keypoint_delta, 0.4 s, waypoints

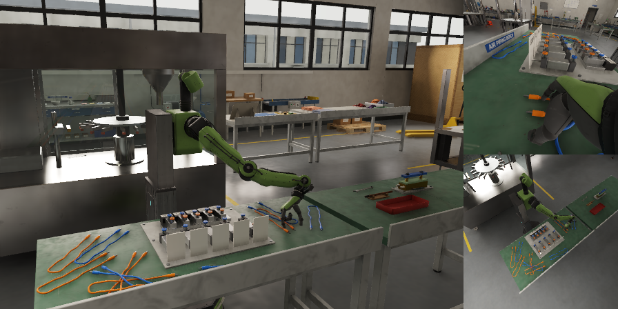R 301 759 1658, 16 90 -41, -96 6 -26, 47, tips 15 4 123, 15 89 124, 6 43 74, -10 40 66. Base. Camera 1629, 0 24 97, 100 -1 0

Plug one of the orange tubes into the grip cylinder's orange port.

R493502497492498489500496495t500500500i499500500m500500500r500500500 B500500500
